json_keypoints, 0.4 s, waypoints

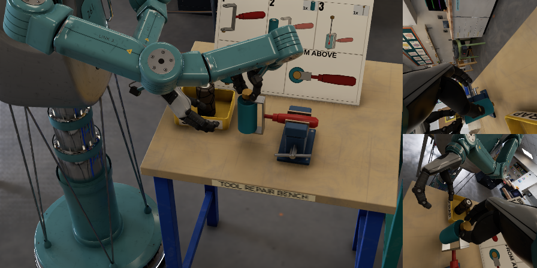R 511 -157 169, 0 1 -100, -66 75 1, 24, tips 15 27 124, 24 67 125, 7 66 125. L 406 -190 119, 72 24 -65, -31 95 0, 66, tips 15 -6 124, 21 -87 126, 4 -88 126. Base. Camera 494 -1429 1245, -6 72 -69, 100 4 -5
{"right": {"points": [510.7, -157.8, 288.8, 525.8, -173.2, 168.7, 496.4, -139.9, 168.9], "thumb": [15.0, 27.2, 124.5], "index": [23.8, 67.1, 125.3], "middle": [6.7, 66.1, 125.4]}, "left": {"points": [319.8, -219.0, 197.4, 392.9, -149.5, 119.4, 420.0, -231.4, 119.5], "thumb": [15.3, -6.1, 124.5], "index": [21.1, -87.1, 125.8], "middle": [3.6, -87.7, 125.9]}, "base": [0.0, 0.0, 0.000]}

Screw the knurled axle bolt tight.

{"right": {"points": [510.1, -159.2, 288.1, 518.5, -167.4, 168.1, 503.4, -149.6, 168.1], "thumb": [17.0, 46.0, 119.0], "index": [22.9, 55.8, 123.1], "middle": [5.5, 55.2, 122.2]}, "left": {"points": [319.4, -219.8, 197.4, 392.6, -150.3, 119.4, 419.6, -232.4, 119.5], "thumb": [15.4, -6.2, 124.5], "index": [21.1, -88.0, 125.8], "middle": [3.6, -87.9, 125.9]}, "base": [0.1, -0.2, 0.000]}
